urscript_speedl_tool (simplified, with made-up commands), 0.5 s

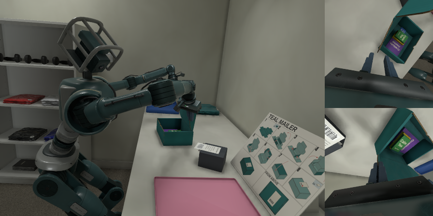R 173 329 1080, 22 87 45, -83 -7 56, 2. L 125 293 1441, 28 83 -48, -81 -7 -59, 30. Base. Camera 502, 2 25 97, 100 -7 0

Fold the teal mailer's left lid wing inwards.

right: speedl(in_tool([0.000, 0.000, 0.000, 0.00, 0.00, 0.00]), a=5)
right: rq_move(255)
left: speedl(in_tool([-0.002, 0.008, 0.081, -0.01, 0.00, 0.00]), a=5)
left: rq_move(254)
set_base([0.000, 0.000, 0.000])
